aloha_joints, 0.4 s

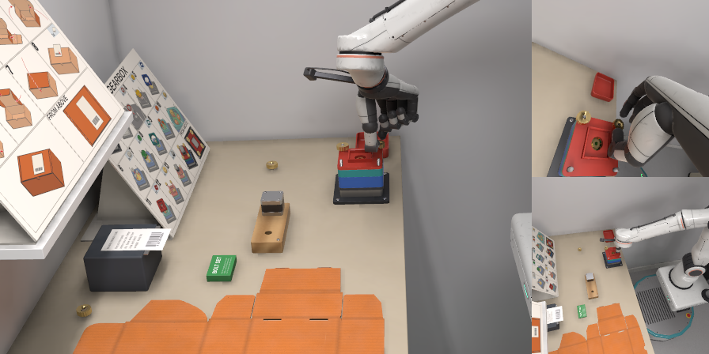R joints 20 5 120 -66 75 92, 432 -283 886, -2 -3 -100, -33 -94 4, 14, tips 24 41 155, 25 92 157, 9 61 105, -14 56 92, -31 57 83. Torso joints 405. Base. Camera 423 1434 1677, 13 -89 -44, -99 -11 -9
[0.342, 0.079, 2.101, -1.147, 1.316, 1.608, 0.10, 0.024, 0.041, 0.155, 0.025, 0.092, 0.157, 0.009, 0.061, 0.105, -0.014, 0.056, 0.092, -0.031, 0.057, 0.083, 0.405, 0.000, 0.000, 0.000]

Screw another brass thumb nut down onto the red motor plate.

[0.484, -0.151, 2.360, -1.067, 0.651, 1.234, 0.05, 0.024, 0.046, 0.155, 0.025, 0.087, 0.157, 0.009, 0.062, 0.105, -0.014, 0.057, 0.094, -0.030, 0.056, 0.085, 0.405, 0.000, 0.000, 0.000]
